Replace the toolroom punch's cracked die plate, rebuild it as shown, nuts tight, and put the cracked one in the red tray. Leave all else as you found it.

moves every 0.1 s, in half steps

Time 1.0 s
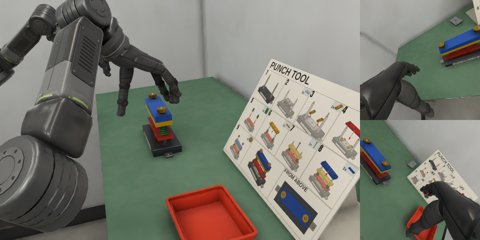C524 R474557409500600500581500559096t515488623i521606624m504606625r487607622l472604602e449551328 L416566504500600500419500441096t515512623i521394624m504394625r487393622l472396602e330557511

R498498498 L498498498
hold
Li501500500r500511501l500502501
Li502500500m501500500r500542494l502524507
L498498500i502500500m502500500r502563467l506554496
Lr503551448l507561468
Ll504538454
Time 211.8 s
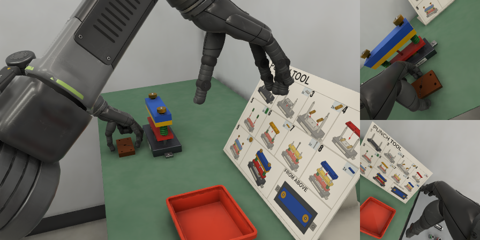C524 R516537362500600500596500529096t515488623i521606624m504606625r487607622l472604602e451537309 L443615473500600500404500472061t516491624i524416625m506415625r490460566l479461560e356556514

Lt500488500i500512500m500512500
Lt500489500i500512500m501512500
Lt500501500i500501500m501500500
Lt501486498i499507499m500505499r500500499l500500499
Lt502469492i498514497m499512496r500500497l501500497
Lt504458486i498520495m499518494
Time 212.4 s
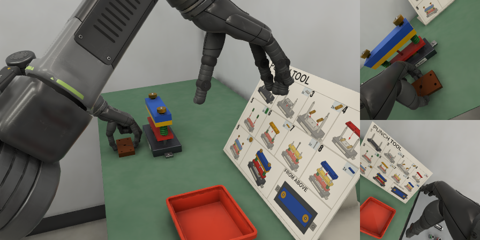C524 R516537362500600500596500529096t515488623i521606624m504606625r487607622l472604602e451537309 L442615473500600500404500472045t515483624i523423625m506423625r490460565l479461559e356556514

L498484500t504460487i498521495r500500497l501499497
L500462500t504458485i498524494m499521493r500500497l501499497
L500428498
L500396496r500500497l500500498e493464490
L502380494e499454486
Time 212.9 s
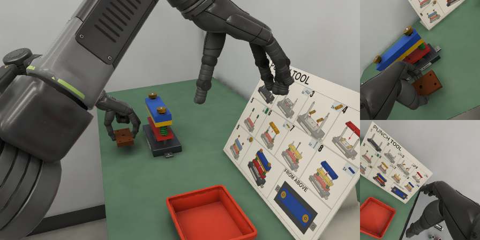C524 R516537362500600500596500529096t515488623i521606624m504606625r487607622l472604602e450537309 L442603473500600499404500472043t515483624i523424625m505424625r490460560l479460554e354553513

L507382486r500499497l500500498e509450483
L518410465500504500500e531448476
L535440440500506500500e554444469
L548474419500508500500r499499499l500499499e572446462
L557496405500510500500e588452455
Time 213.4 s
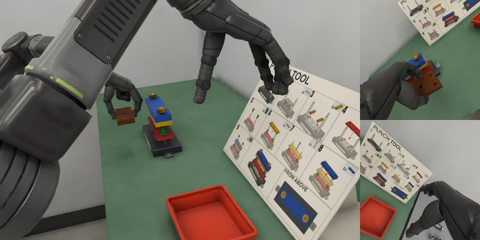C524 R516537362500600500596500529096t515488623i521606624m504606625r487607622l472604602e450536309 L449584462500600500403500476043t515483624i523424625m505424625r490459557l479460552e364539506

L559510401500510500500e593462449
L559512399500510500500r500499499l500499499e595468443
L559514401500510500500e591476439
L559510405500510498500e587484435
L559512403500510498500e585490431
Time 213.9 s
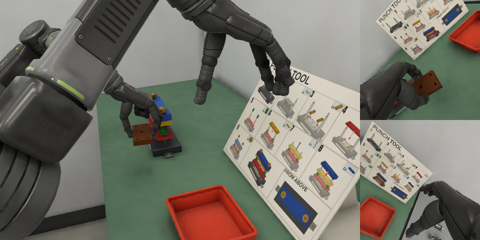C524 R516537362500600500596500529096t515488623i521606624m504606625r487607622l472604602e450537309 L465588436499600500401499485043t515483624i523424625m505424625r490458556l478458551e388531491

L557512405500510498500e580496428
L557512403500510498500e576502426
L559510403500510498500e574510422
L559510403500510498500e570512416
L557512407500510498500e564518415
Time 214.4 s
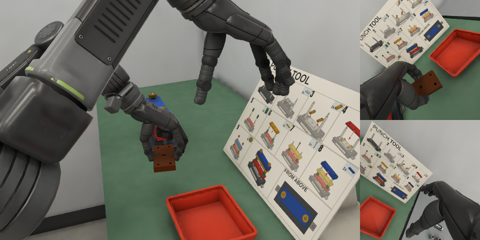C524 R516537362500600500596500529096t515488623i521606624m504606625r487607622l472604602e450536309 L481593411499600500400499494043t515483624i523424625m505424625r490458556l478458551e408532471

L559512405498510498500e558524415
L559512407498510498500e555532411
L559510405500510498500
L557510407500510498500e551560409
L550508419500508498500e544568422
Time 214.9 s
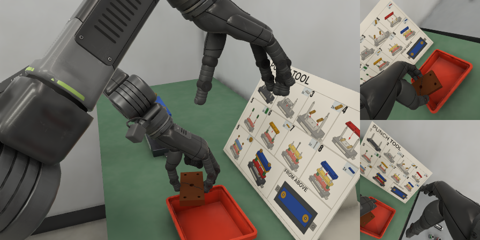C524 R516537361500600500596500529096t515488623i521606624m504606625r487607622l472604602e450536309 L497597386499600500400499503043t515483624i523424625m505424625r490458556l478458551e422542448

L537506440500506498500e533564436
L522500467e516540461
L507498488500502498500
hold
hold
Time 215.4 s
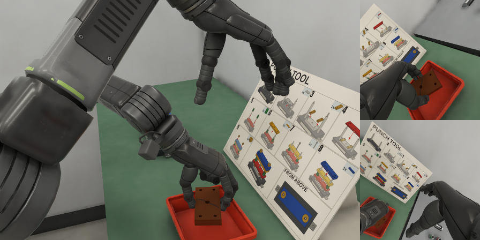C524 R516537362500600500596500529096t515488623i521606624m504606625r487607622l472604602e450536309 L503599376499600500400499506043t516483624i523424625m505424625r490458556l478458551e426551439

hold
hold
hold
L496492504
hold
L496492504
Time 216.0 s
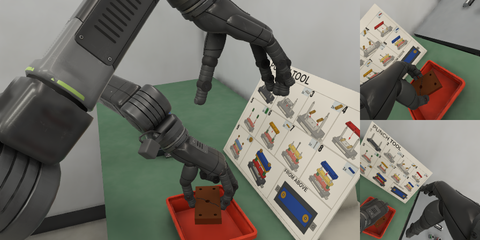C524 R516537362500600500596500529096t515488623i521606624m504606625r487607622l472604602e450536309 L503599377500600500400500506043t516483624i523424625m505424625r490458556l478458551e426550439

Lt503458484r500499499
L496494502
hold
L496496502
L492510502500498500500e502516506
L488524503e509532510
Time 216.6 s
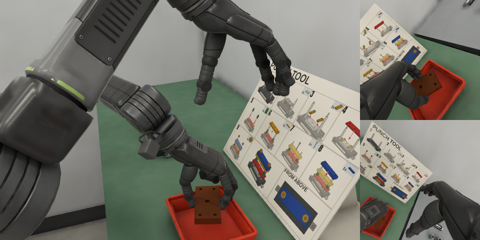C524 R516537361500600500596500529096t515488623i521606624m504606625r487607622l472604602e450536309 L503599377500600500400500506043t515482624i523424625m505424625r490457556l478458551e427551440

L488540501500498500500e511546511
L494544502e511552509
L496542502e510550503
L498534502e506544504
L496524500
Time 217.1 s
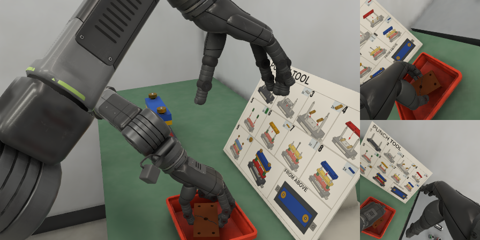C524 R516537362500600500596500529096t515488623i521606624m504606625r487607622l472604602e450536309 L502612377500600500400500505043t515482624i523424625m505424625r490457556l478458551e429563442

L496514500
L498502500
hold
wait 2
L496498502t501478495i499512498m500511497
Lt500499500i500500501m500501500
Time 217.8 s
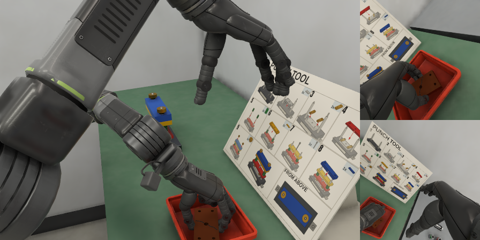C524 R516537362500600500596500529096t515488623i521606624m504606625r487607622l472604602e450536309 L502614377500600500400500505043t515482624i523424625m505424625r490457556l478458551e429565442

Lt500501500i500499500m500499500
Lt500501500i500499500m500499500
Lt500501500i500498500m500498500
L498494500t500502500i500498500m500498500
L498474500t500509500i500492500m500491500r500501504l500501503
